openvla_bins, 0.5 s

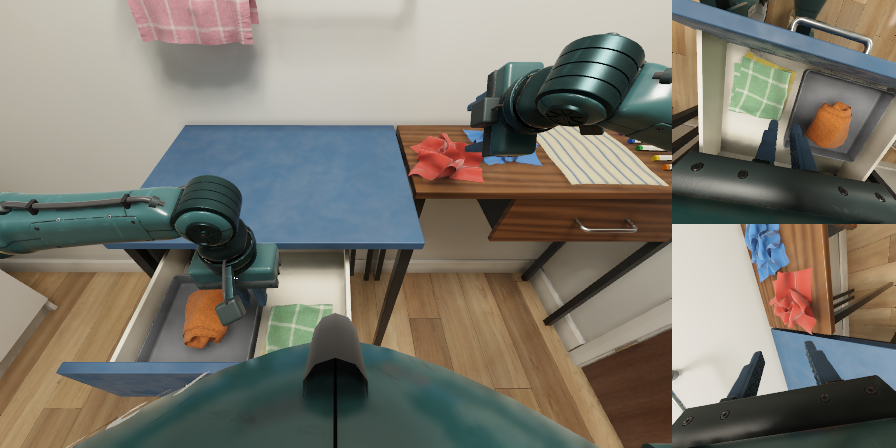R 233 -162 466, 0 -14 99, 0 99 14, 56. L -137 123 463, 1 66 75, -100 2 -1, 18. Base. Head 0 48. Camera 593, 0 -67 -74

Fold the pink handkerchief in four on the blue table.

128 128 128 128 128 128 130 130 91 103 147 104 98 41 128 128 128 128 128
